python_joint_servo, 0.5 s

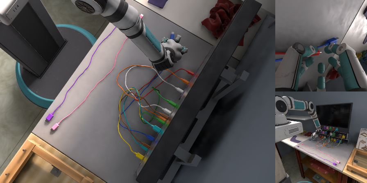R joints -11 84 65 -119 -44 83, 638 266 32, -4 61 -79, 55 67 50, 37, tips 0 -26 147, 25 -8 147, 16 22 147, -15 21 147, -25 -8 146. Torso joints 875. Base. Camera 748 -245 1274, -11 19 -98, 85 53 1
arm.servo_j([-0.189, 1.466, 1.139, -2.073, -0.766, 1.442])
arm.gripper.move(0.037)
arm.move_thumb(0.000, -0.026, 0.147)
arm.move_index(0.025, -0.008, 0.147)
arm.move_middle(0.016, 0.022, 0.147)
arm.move_ring(-0.015, 0.021, 0.147)
arm.move_little(-0.025, -0.008, 0.146)
torso.move(0.875)
base.move(0.000, 0.000, 0.000)

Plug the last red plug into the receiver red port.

arm.servo_j([-0.189, 1.478, 1.130, -2.070, -0.765, 1.439])
arm.gripper.move(0.036)
arm.move_index(0.024, -0.008, 0.146)
arm.move_middle(0.016, 0.021, 0.147)
arm.move_ring(-0.014, 0.021, 0.147)
arm.move_little(-0.025, -0.008, 0.147)
